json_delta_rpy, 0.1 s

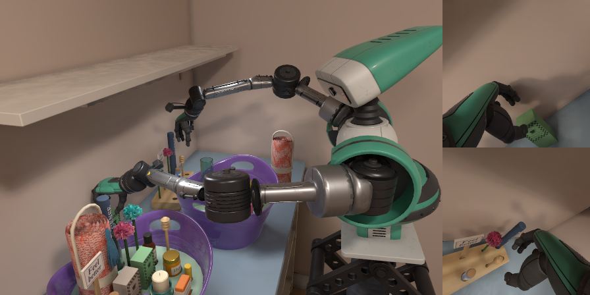R 677 -235 225, 0 0 -100, 76 -65 1, 48, tips 15 15 125, 24 78 126, 6 78 126, -10 40 66, -22 39 60. L 766 154 138, 36 -2 -93, -93 6 -36, 48, tips 15 -16 124, 24 -79 125, 6 -78 125, -10 -40 66, -22 -39 59. Base. Camera 136 889 684, 30 -88 -37, -95 -32 -2

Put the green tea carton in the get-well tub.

{"left": {"position": {"x": 0.0, "y": 0.4, "z": -6.7}}}
